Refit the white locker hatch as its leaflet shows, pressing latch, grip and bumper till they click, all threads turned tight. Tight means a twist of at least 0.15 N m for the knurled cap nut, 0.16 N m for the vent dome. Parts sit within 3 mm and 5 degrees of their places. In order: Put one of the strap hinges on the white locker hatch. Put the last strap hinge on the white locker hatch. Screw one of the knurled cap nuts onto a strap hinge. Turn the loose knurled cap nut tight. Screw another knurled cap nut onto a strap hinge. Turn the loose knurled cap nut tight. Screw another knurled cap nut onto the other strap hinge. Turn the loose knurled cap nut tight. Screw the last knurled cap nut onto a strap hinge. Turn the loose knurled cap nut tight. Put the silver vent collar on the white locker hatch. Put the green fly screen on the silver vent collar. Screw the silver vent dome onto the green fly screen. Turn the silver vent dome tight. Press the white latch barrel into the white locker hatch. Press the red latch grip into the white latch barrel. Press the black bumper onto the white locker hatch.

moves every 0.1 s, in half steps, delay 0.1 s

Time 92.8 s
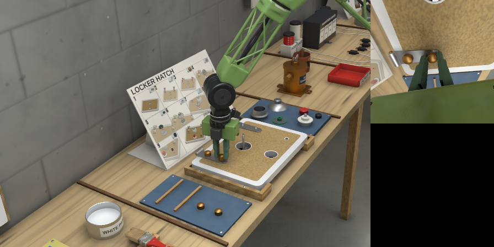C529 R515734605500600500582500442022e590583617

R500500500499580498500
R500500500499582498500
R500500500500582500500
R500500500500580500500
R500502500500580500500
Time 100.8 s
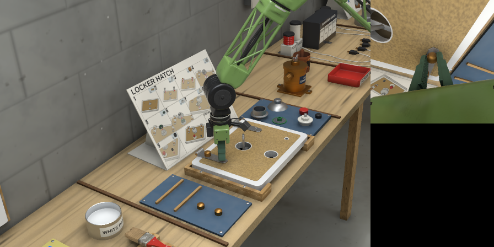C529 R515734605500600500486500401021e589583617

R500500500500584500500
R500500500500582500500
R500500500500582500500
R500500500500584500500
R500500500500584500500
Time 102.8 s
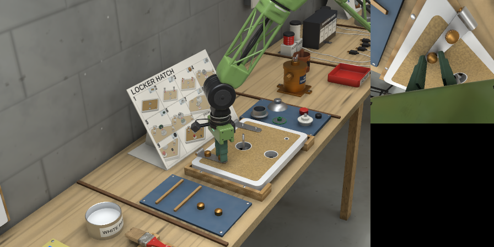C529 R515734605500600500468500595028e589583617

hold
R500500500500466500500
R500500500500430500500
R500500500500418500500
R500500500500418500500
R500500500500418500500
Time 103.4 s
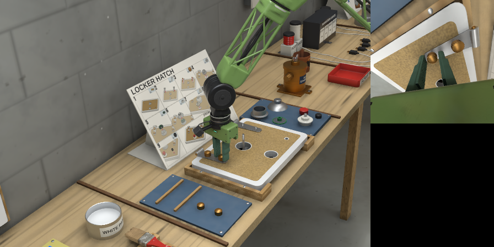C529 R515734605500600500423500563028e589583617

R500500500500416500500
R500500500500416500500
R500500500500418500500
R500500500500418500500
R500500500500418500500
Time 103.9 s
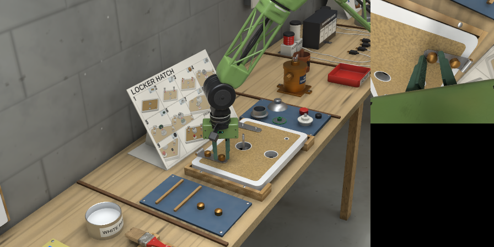C529 R515734605500600500400500491028e589583617

R500500500500418500500
R500500500500418500500
R500500500500416500500
R500500500500416500500
R500500500500418500500
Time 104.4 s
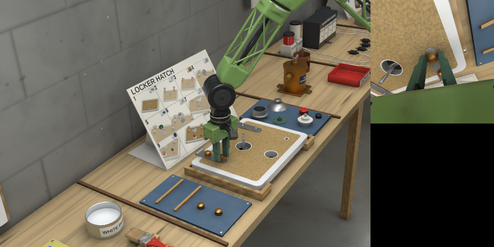C529 R515734605500600500436500423028e589583617

R500500500500418500500
R500500500500418500500
R500500500500418500500
R500500500500416500500
R500500500500416500500
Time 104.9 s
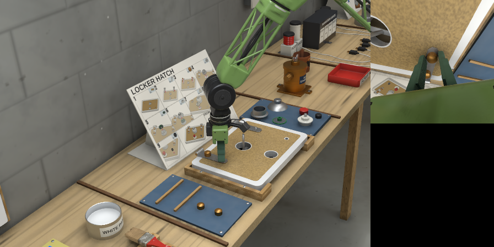C529 R515734605500600500508500400028e589583617

R500500500500418500500
R500500500500418500500
R500500500500418500500
R500500500500418500500
R500502500500418500500
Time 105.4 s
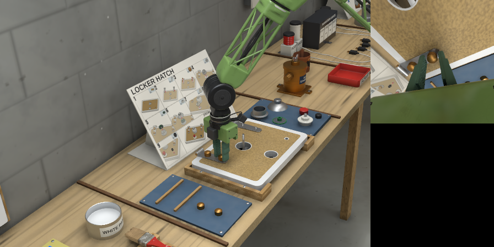C529 R515734605500600500575500434028e589583617

R500502500500416500500
R500500500500416500500
R500498500500418500500
R500500500500418500500
R500500500500418500500
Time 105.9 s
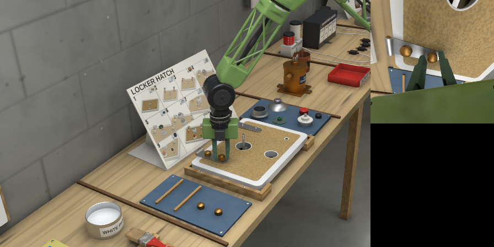C529 R515734605500600500600500505028e589583617

R500500500500418500500
R500500500500424500490
R500500500500454500500
hold
hold
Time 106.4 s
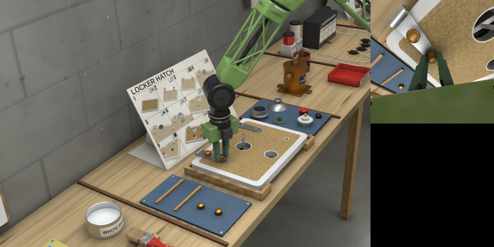C529 R515734605500600500584500554021e589583617

R500500500500508500494
R500500500500538500500
R500500500500568500500
R500500500500582500500
R500500500500582500500
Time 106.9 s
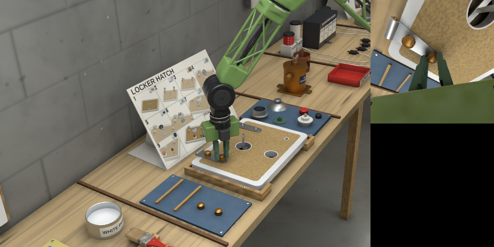C529 R515734605500600500599500514021e589583617

R500500500500582500500
R500500500500584500500
R500500500500584500500
R500500500500582500500
R500500500500582500500
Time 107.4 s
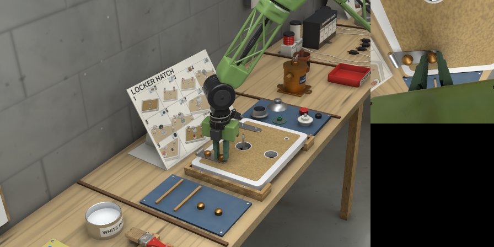C529 R515734605500600500581500441021e589583617

R500500500500582500500
R500500500500582500500
R500500500500584500500
R500500500500584500500
R500500500500582500500
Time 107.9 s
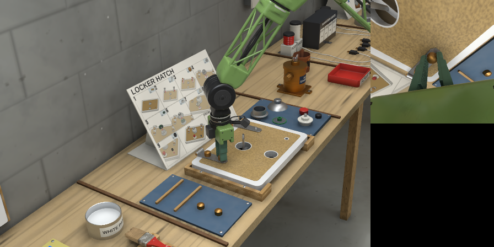C529 R515734605500600500516500401021e589583617

R500500500500582500500
R500500500499582498500
R500500500499582498500
R500500500500584500500
R500500500500584500500
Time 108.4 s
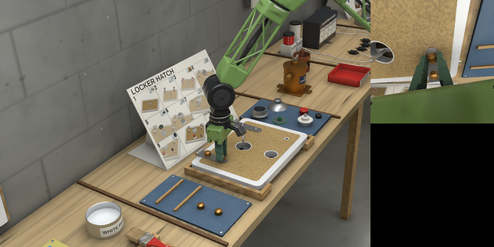C529 R515734605500600499442499418021e589583617

R500500500500582500500
R500500500500582500500
R500500500502582499500
R500500500500584500500
R500500500500584500500
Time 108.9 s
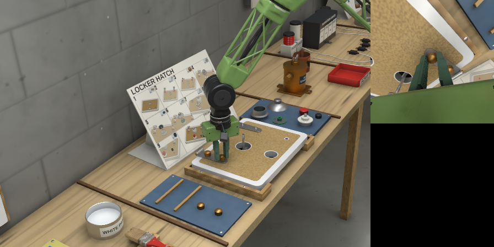C529 R515734605500600500402500482021e589583617

R500500500500582500500
R500500500500582500500
R500500500500584500500
R500500500500584500500
R500500500500582500500
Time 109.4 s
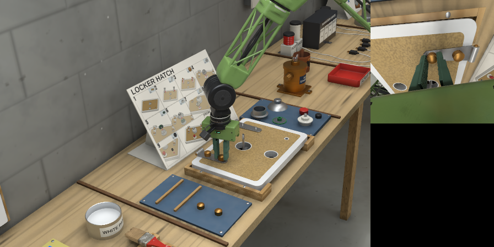C529 R515734605500600500417500556021e589583617

R500500500500582500500
R500500500500582500500
R500500500500572500510
R500500500500542500507
hold
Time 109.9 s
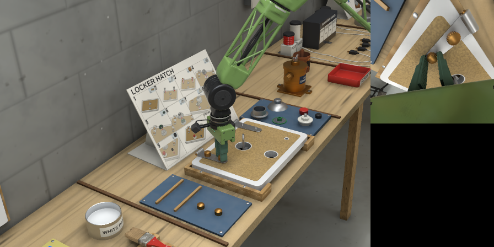C529 R515734605500600500467500594029e589583617

hold
hold
hold
R500500500500466500500
R500500500500432500500
R500500500500418500500
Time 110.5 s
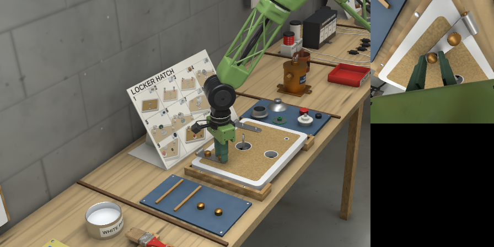C529 R515734605500600500446500584028e589583617

R500500500500418500500
R500500500500418500500
R500500500500416500500
R500500500500416500500
R500500500500418500500
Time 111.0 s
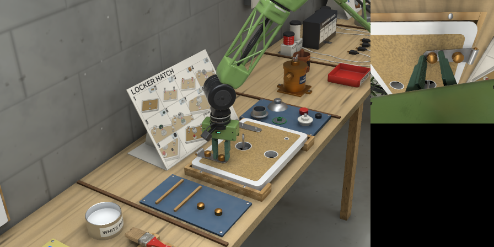C529 R515734605500600500402500521028e589583617

R500500500500418500500
R500500500500418500500
R500500500500418500500
R500500500500416500500
R500500500500416500500
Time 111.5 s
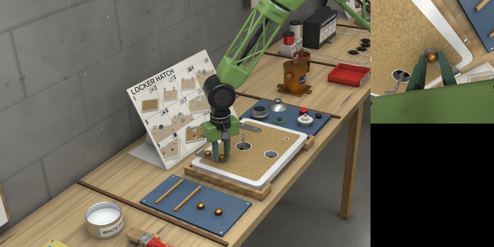C529 R515734605500600500415500447028e589583617

R500500500500418500500
R500500500500418500500
R500500500500418500500
R500500500500418500500
R500500500500418500500
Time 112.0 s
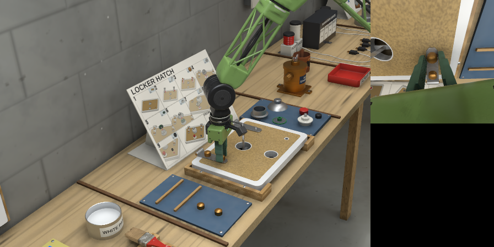C529 R515734605500600500476500403028e589583617

R500500500500416500500
R501500502500416500500
R501500502500418500500
R500500500500418500500
R499500498500418500500
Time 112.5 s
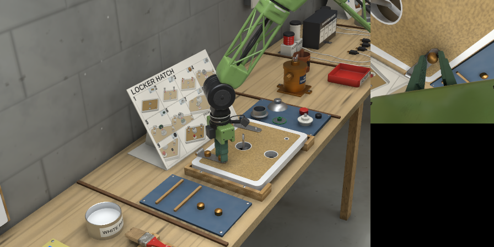C529 R515734605500600500551500414028e589583617

R500500500500418500500
R500500500500416500500
R500500500500416500500
R500500500500418500500
R500500500500418500500
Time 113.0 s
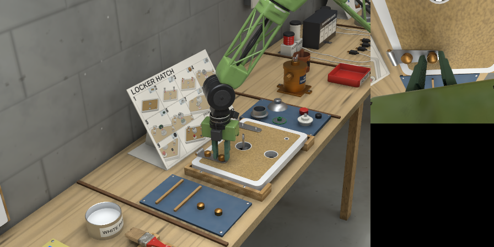C529 R515734605501600500597499475028e589583617

R500500500500418500500
R500500500500418500500
R500500500500418500500
R500500500500424500490
R500500500500454500500
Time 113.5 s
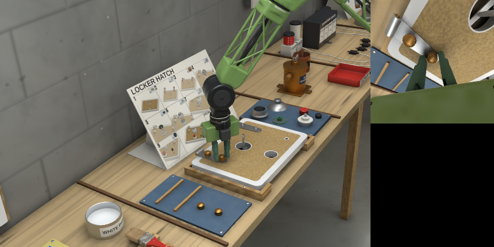C529 R515734605500600500588499548028e589583617

hold
hold
R500500500500500500494
hold
R500500500500508500500
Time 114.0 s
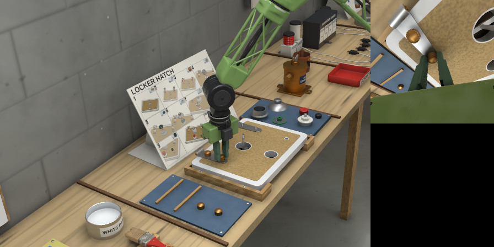C529 R515734605500600500584499554022e589583617

R500500500500538500500
R500500500500568500500
R500500500500582500500
R500500500500582500500
R500500500500582500500
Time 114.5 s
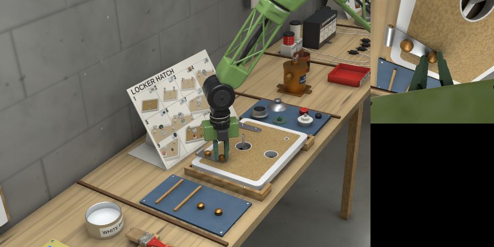C529 R515734605501600500600499499021e589583617

R500500500500584500500
R500500500500584500500
R500500500500582500500
R500500500500582500500
R500500500500582500500
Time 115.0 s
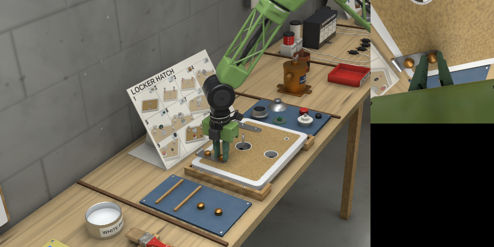C529 R515734605500600500571499429021e589583617

R500500500500582500500
R500500500500584500500
R500500500500584500500
R500500500500582500500
R500500500500582500500
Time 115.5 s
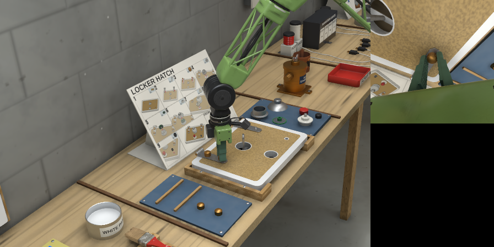C529 R515734605500600499501499400021e589583617

R500500500500582500500
R500500500500582500500
R500500500500584500500
R500500500500584500500
R500500500500582500500
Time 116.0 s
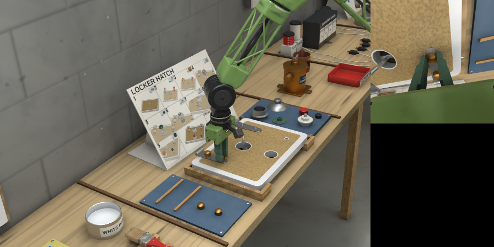C529 R515735605500600500430499428021e589583617

R500500500499582498500
R500500500499584498500
R501500502500584500500
R501500502502582499500
R501500502502582499500
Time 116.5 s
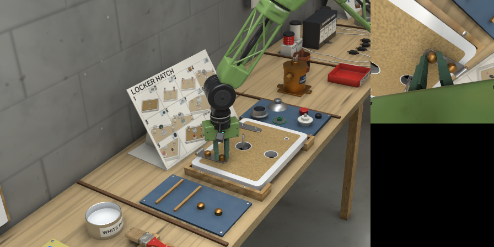C529 R515735605500600499400500497022e589583617

R500502500500582500500
R500502500500582500500
R501502502500584500500
R501502502500584500500
R501502502500582500500
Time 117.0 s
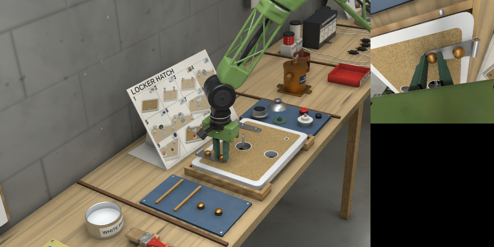C529 R515735605499600500427500568021e589583617

R501502502501582497500
R501502502501572497510
R500502500500542500506
R500500500
hold
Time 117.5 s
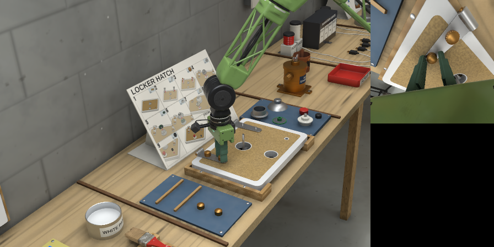C529 R515735605500600500468500595028e589583617

hold
hold
R500500500500466500500
R500500500500432500500
R500500500500418500500
R500500500500416500500
